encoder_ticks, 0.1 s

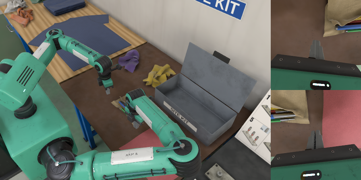R joints 107 41 -108 123 -82 78 -107, 460 -144 61, -1 0 -100, 12 -99 0, 2. L joints 94 41 -92 121 92 -89 64, 478 140 69, 1 0 -100, -25 -97 -1, 0. Torso joints 502. Base. Camera 49 -682 1012, 43 56 -71, 78 -62 -2
3266,2511,819,3448,1114,2930,828,2,3120,2519,1001,3421,3096,1036,2781,0,502,0,0,2048

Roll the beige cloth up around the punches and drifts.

3253,2470,809,3410,1107,2912,875,0,3102,2479,990,3399,3079,1051,2885,0,504,0,0,2048
